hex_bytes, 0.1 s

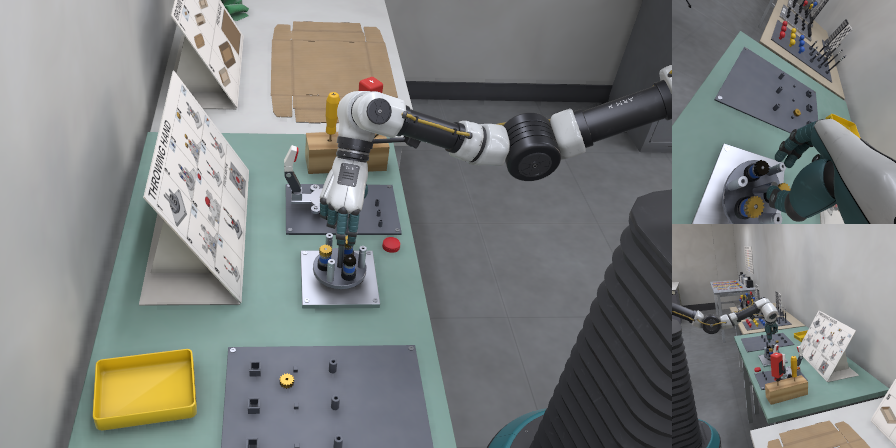R 74 873 978, 0 100 1, -21 1 -98, 30, tips 15 25 124, 24 69 125, 7 70 125, -10 40 66, -21 39 60. Base. Camera 1013, 4 66 75, 100 -6 0

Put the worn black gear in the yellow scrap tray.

81A82882680280C7DAA9A800800800800800800800800800800800800800800800800800800
